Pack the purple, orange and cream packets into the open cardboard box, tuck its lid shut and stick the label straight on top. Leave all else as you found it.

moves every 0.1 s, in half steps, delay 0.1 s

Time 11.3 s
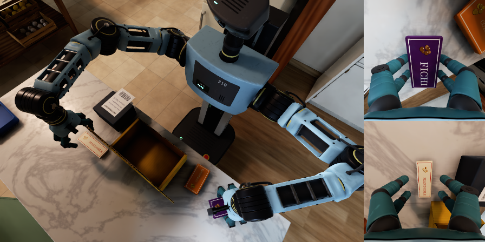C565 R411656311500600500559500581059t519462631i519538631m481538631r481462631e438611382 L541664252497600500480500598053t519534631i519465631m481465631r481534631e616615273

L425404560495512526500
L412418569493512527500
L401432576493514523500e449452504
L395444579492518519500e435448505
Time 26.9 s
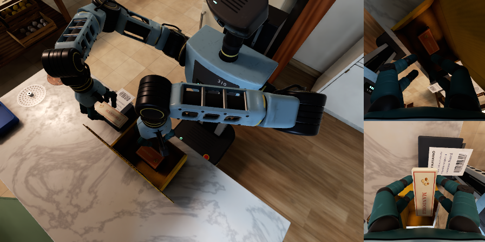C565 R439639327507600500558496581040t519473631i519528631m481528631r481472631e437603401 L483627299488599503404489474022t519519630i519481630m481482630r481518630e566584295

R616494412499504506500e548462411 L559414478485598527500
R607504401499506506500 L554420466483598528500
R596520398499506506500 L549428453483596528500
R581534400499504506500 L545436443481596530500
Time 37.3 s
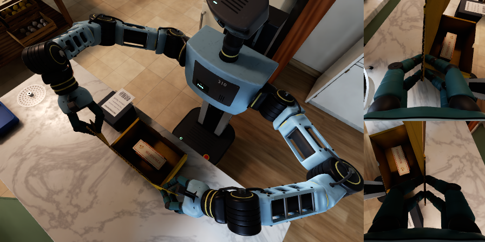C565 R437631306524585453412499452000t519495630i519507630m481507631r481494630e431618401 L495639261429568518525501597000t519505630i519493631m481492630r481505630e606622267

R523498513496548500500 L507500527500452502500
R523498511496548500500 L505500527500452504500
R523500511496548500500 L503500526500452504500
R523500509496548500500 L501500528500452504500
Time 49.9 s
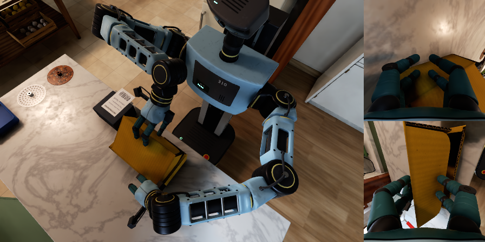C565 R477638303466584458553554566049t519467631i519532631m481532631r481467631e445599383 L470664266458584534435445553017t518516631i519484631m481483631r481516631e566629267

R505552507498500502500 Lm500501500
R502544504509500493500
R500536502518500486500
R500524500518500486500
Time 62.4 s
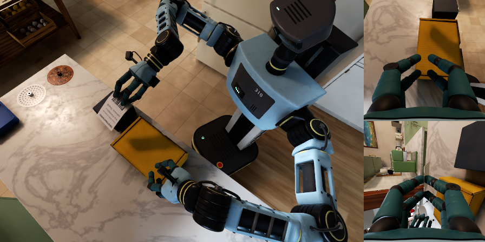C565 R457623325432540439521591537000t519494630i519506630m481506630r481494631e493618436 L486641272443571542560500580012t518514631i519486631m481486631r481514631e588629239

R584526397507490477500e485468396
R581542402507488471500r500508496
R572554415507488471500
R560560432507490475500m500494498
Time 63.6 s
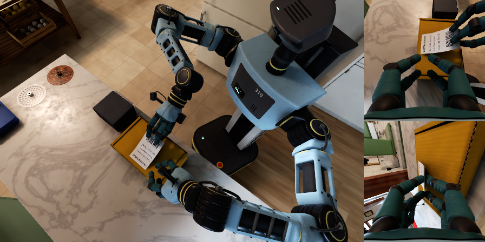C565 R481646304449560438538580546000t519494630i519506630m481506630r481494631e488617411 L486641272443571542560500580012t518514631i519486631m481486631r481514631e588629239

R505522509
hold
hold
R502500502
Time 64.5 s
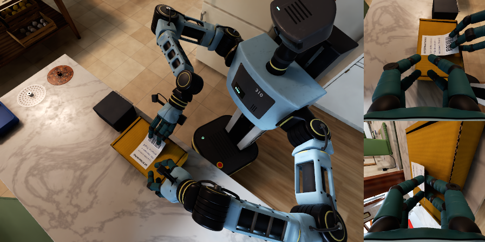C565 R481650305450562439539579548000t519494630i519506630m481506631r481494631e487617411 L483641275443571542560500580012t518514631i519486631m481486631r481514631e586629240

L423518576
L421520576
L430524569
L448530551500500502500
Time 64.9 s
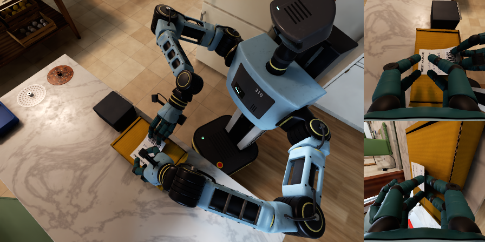C565 R481650305450562439539579548000t519494630i519506630m481506631r481494631e487617411 L471645286444571543561499579012t518514631i519486631m481486631r481514631e573628246

L468534533
L484534518
Rt500503499i500497499m500495498r500506497 L495530508
Rt500501499i500499499m500498499r500502499 L500520504
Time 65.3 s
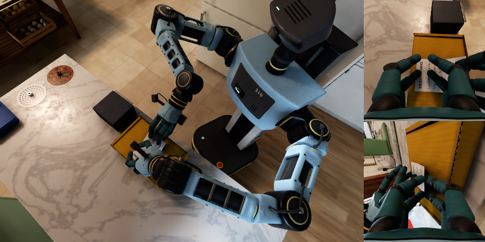C565 R481650305450562439539579548000t519494630i519506630m481506631r481494631e487617411 L467649290444571543561500579012t518514631i519486631m481486631r481514631e570630248

R504498502t500499500i500501500m500501500r500499500 Lr500501500
R502500502t500497500i500503500m500503500r500497500
Rt500495500i500505500m500505500r500495500
Rt500490500i500510500m500511500r500490500
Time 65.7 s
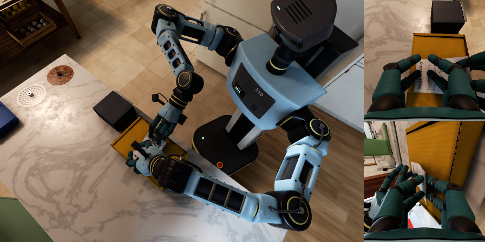C565 R481650305450562439539579547003t519490630i519509630m481509631r481491631e487617411 L467650290443570543561501579012t518514631i519486631m481486631r481513630e570630248

Rt500492501i500508501m500512500 Lm500501501
Rm500510499 Lr500502501
Rm500507499
Ri500501500
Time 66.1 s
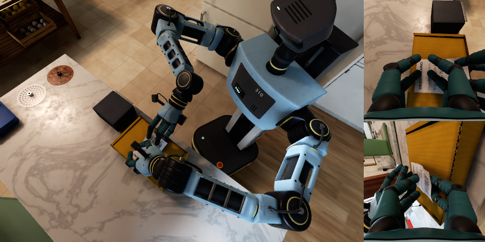C565 R481650305450561439539579547018t519483631i519517631m481519631r481483631e487618411 L467650290443570543561501579012t518514631i519486631m481486631r481514631e570630248

Lr500501501
Rm500501500 Lm500500501
hold
R505498507m500499500
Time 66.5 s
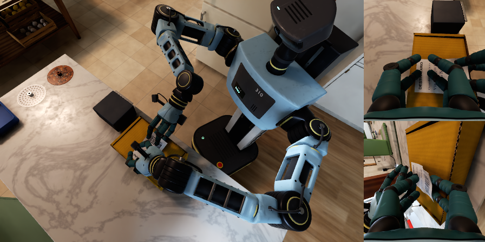C565 R481650305450561439539579547019t519483631i519517631m481521631r481482631e487618411 L467650290443570543561501579012t518514631i519486631m481486631r481514631e570630248

R507498509 Lm500500501r500501501
R511498511m500498500
R512496515502500498500
R518496520m500499500 Lm500499501r500501501
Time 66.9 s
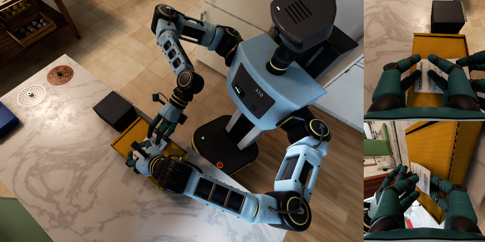C565 R482650306450561439539579547019t519483631i519517631m481519631r481482631e487618412 L467650290443570543561501579012t518514631i519486631m481487631r481514631e570630248

R516496522504500496500
R518492522511500491500
R519486524518500486500
R516488520516500486500 Lr500500499
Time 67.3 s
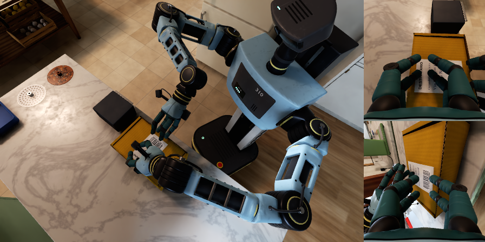C565 R486648310452566443542575551019t519483631i519517631m481518631r481482631e488616414 L467650290443570543561501579012t518514631i519486631m481486631r481515632e570630248

hold
R504498504504500496500 Lr500499499
hold
hold
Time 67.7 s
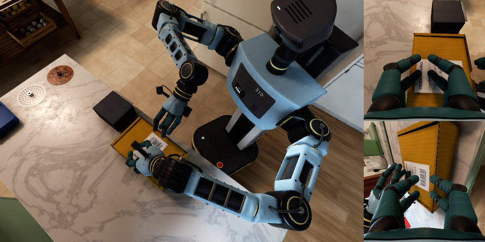C565 R487648311455571445545571554019t519483631i519517631m481518631r481482631e488615414 L467650290443570543561501579012t518514631i519486631m481487631r481514631e570630248

Lm500498501
Lm500498502
R498500500
hold
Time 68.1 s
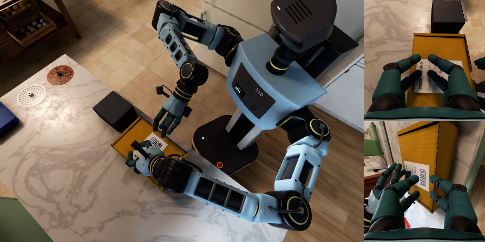C565 R487648311455571446545571554019t519483631i519517631m481518631r481482631e488615414 L467650290443570543561501579012t518514631i519486631m481487631r481514631e570630248

Lm500497502
hold
hold
R500500500 L511496495
L525482489
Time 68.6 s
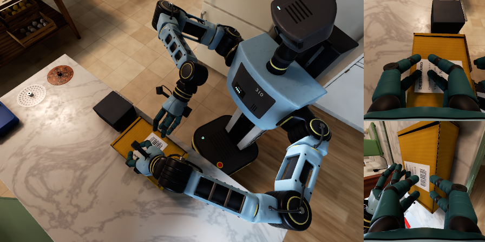C565 R487648311455571446545571554019t519483631i519517631m481518631r481482631e488615414 L467650290443570543561501579012t518514631i519486631m481486631r481514631e570630248

L550476481m500497501e541488476
R500498496 L575476476m500499500
R488492485504500496500 L595484474m500501499
R465486466509500493500 L601496475
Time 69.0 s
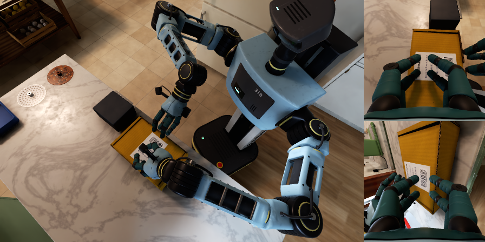C565 R486648310455571446545570555019t519483631i519517631m481518631r481482631e488615413 L477646287443570543560501580012t518514631i519486631m481484632r481514631e579629243

R438480443515500488500 L585510481500502498500
R422478425518500486500 L562524489m500501499
R413484414518500486500 L535530496
R415494410513500489500 L518528500
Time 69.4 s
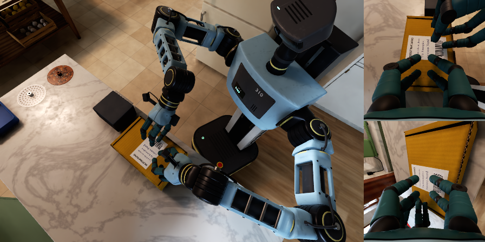C565 R474645300461579453551561561019t519483631i519517631m481518631r481482631e489614400 L488649284443570543561500579012t518514631i519486631m481486631r481514631e589631239

R427508418 L508518503
R443520433
R465530456
R483536476
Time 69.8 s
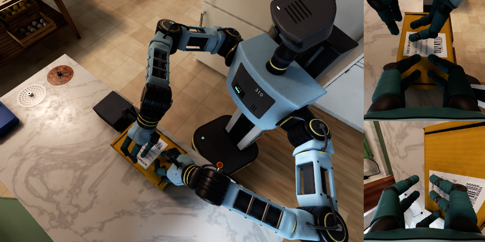C565 R465646289464582456553557564019t519483631i519517631m481518631r481482631e491616389 L489650284443570543561501579012t518514631i519486631m481485631r481514631e590632238

R500532498 Lm500501501
R514526516
R528516537e488498539 Lm500502501
R541510551e488492553
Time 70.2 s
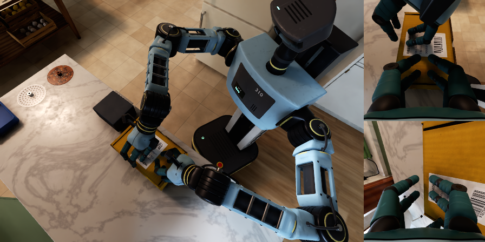C565 R465651288463582456552558563017t519483631i519516631m481516630r481482631e491618387 L489650284443570543561501579012t518514631i519486631m481485631r481514631e590632238

R550508562i500503501
R553506564i500504501m500504502
R553506564i500505502
R552506560i500506502m500506502
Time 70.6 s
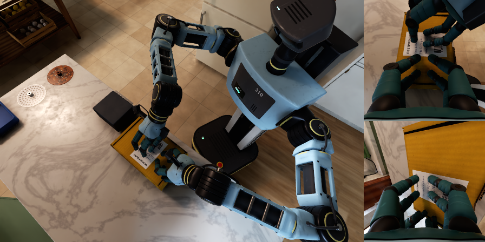C565 R472652297462581455552559562016t519483631i519514630m481514630r481482631e489617397 L489650284443570543561501579012t518514631i519486631m481485631r481514631e590632238

R548506541i500506502m500506502
R542506519i500507502m500507502 Lm500503500
R527504491i500508502
R509504469m500508503
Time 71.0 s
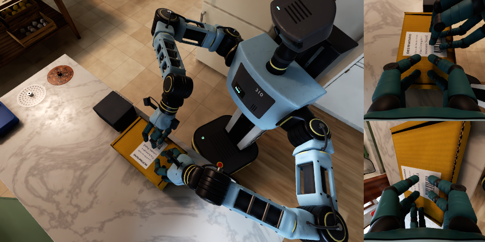C565 R480652304463581455552559562016t519483631i519514630m481514630r481482631e488616403 L489650284443570543561502579012t518514631i519486631m481485632r481514631e590632238

R487502452i500509502m500509503
R468504442i500508502 Lm500504499
R454506439m500508502
R448506438
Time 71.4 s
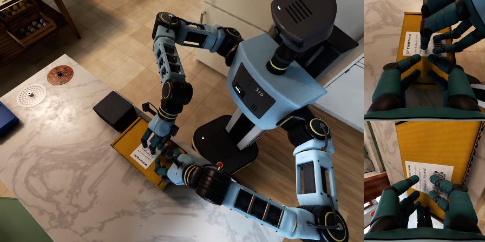C565 R478651297463582456552558563020t519483631i519518631m481517631r481482631e489616397 L489650284443570543561502579012t518514631i519486631m481484632r481514631e590632238

R448506438i500506502 Lm500505499
R450506438
R458502447
R464496460
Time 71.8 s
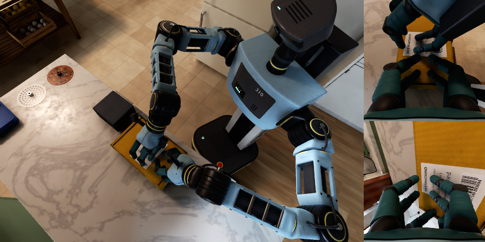C565 R469651286464582456552557563020t519483631i519519631m481518631r481482631e492617386 L489650284443570543561502579012t518514631i519486631m481485631r481514631e590632238

R474478481i500505502 Lm500506498
R480458502 L502508502
R484438536i500501501m500502500 L508492503m500505499
R484426569t500494500i500502499m500502499r500494500 L516472502t500506500i500494501m500498500r500506501
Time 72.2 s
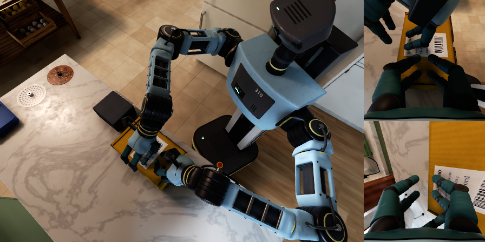C565 R465646285464582456552557563024t519483631i519523633m481523633r481482631e493616384 L489650284444571543561501579012t518514631i519486631m481487630r481514631e590632238

R483426601t500482500i500513498m500513498r500482500 L530452501t500518499i500482500m500483500r500518500
R481430621t500481500i500515499m500515499r500481500 L544438501t500523499i500477500m500474500r500523500
R479440635i500512499e486484613 L566430499t500517500m500478501
R481448639e491490616 L587426497m500487500
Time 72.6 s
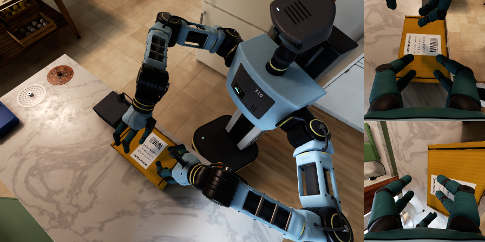C565 R462634302463581455552558563055t519464632i519535632m481536631r481465631e490612400 L495642283444571543561500579053t518535631i519467631m481467631r481533631e594630238

R483456637e498496612 L597424495
R486460627 L597428495t500501500
R489470603i500501500 L583438495
R490478575 L563452497
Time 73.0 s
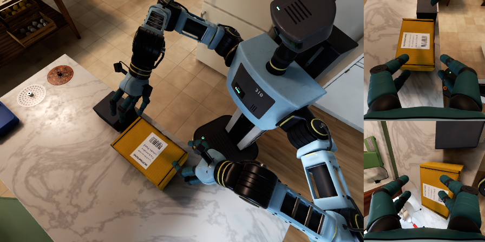C565 R459627323463581455552559562059t519462631i519538631m481538631r481463631e490612418 L510630282443570543561501579059t518538631i519463631m481462631r481537631e605627237

R493488544 L538472498
hold
hold
hold
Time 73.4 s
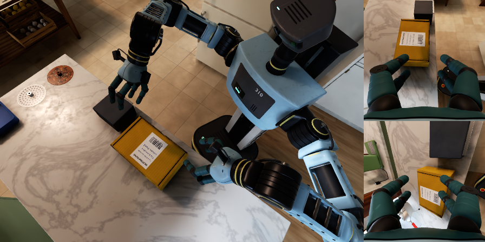C565 R458626328463582455552558563059t519462631i519538631m481538631r481463631e490613421 L515626282444571543561500579060t518538631i519463631m481462631r481537631e607627237

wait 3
R504498502
hold
R504498504
hold
hold
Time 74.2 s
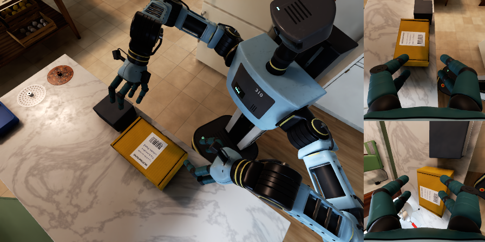C565 R459626328463582456552558563060t519462631i519538631m481538631r481463631e490612422 L515626282444571543561500579060t518538631i519463631m481462631r481537631e607627237

R502500502
hold
hold
hold
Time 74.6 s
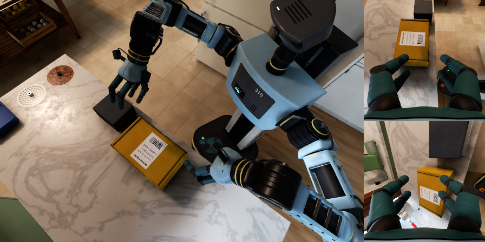C565 R459626329463582456552558563060t519462631i519538631m481538631r481463631e490613422 L515626282444571543561500579060t518538631i519463631m481462631r481537631e607627237

hold
hold
hold
hold
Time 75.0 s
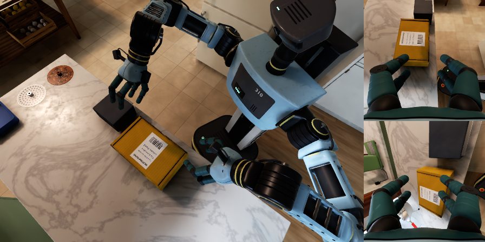C565 R459626329463582456552558563060t519462631i519538631m481538631r481463631e490613422 L515626282444571543561500579060t518538631i519463631m481462631r481537631e607627237

done
